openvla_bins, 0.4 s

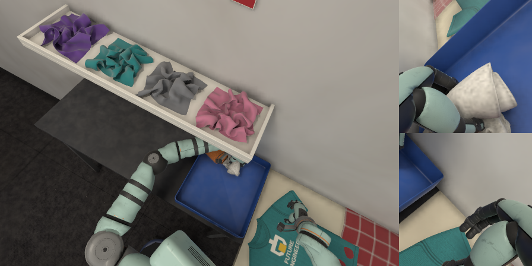R 339 306 814, -12 45 89, 46 -77 45, 43, tips 12 11 105, 17 67 105, 3 67 105. L 167 144 1000, -15 44 89, -95 -31 -1, 20, tips 13 -24 105, 18 -55 106, 3 -56 105. Base. Camera 1776, 12 -45 -89

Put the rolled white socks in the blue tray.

128 128 128 128 128 128 136 128 128 128 128 128 128 128 128 128 125 129 132 135 106 140 53 128 128 128 128 128 128 128 128 128 128 128 128
